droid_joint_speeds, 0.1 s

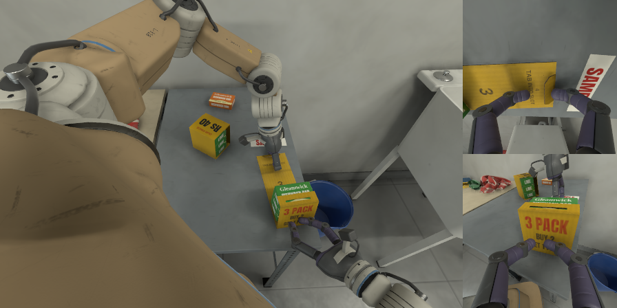R joints 26 9 -55 86 -40 -12 123, 318 132 843, 9 91 -41, 97 -17 -15, 13, tips 0 -16 146, 0 14 146. L joints 89 47 -119 95 -49 -8 19, 428 329 805, 19 -9 -98, 47 88 1, 31, tips 0 25 130, 0 -23 131. Torso joints 512. Base. Head 53 51. Camera 66 63 1375, 37 50 -78, 80 -60 0

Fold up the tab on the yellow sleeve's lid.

[0.00, 0.00, 0.00, 0.00, 0.00, 0.00, 0.00, 0.89, 0.000, 0.000, 0.000, 0.000, 0.000, 0.000, 0.01, 0.01, 0.00, -0.01, -0.01, 0.01, -0.01, 0.78, 0.000, 0.000, 0.000, 0.000, 0.000, 0.000, 0.000, 0.000, 0.000, 0.00, 0.00, 0.00]
